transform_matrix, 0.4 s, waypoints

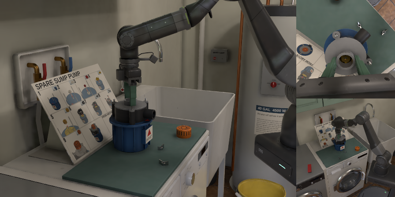R 612 -224 186, 0 0 -100, -12 99 0, 47. Camera 855 976 530, -24 -93 -27, -97 25 -1
matrix: -0.993 -0.119 0.001 0.612 -0.119 0.993 -0.003 -0.224 -0.001 -0.003 -1.000 0.186; gripper: 0.047

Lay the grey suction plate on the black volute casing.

matrix: -0.993 -0.120 0.002 0.613 -0.120 0.993 -0.001 -0.224 -0.001 -0.002 -1.000 0.185; gripper: 0.062
